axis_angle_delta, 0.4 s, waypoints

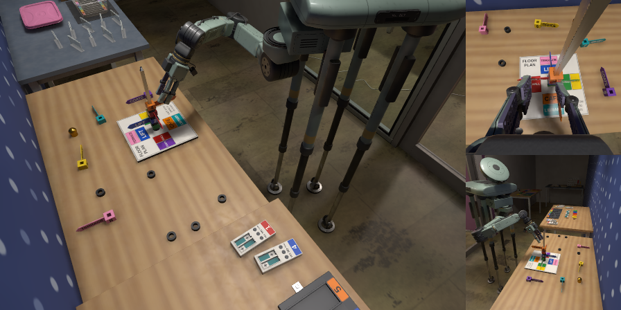R 658 6 197, 53 21 -82, 37 -93 0, 45. Base. Camera 485 966 944, -6 -65 -76, -100 9 0

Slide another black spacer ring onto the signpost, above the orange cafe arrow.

position: -4.2 14.2 3.0; rotation: -0.03 0.02 -1.00 10.1
base: 0.0 0.0 0.0
